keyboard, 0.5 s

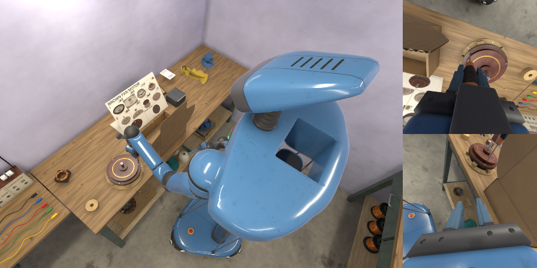R 82 1252 670, -82 55 -18, -50 -52 69, 30. L -248 1180 628, -2 100 1, -49 0 -87, 30. Base. Camera 1380, 9 83 56, 99 -11 0

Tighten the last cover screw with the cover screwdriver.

L> r7 w1 q46 l1 x30
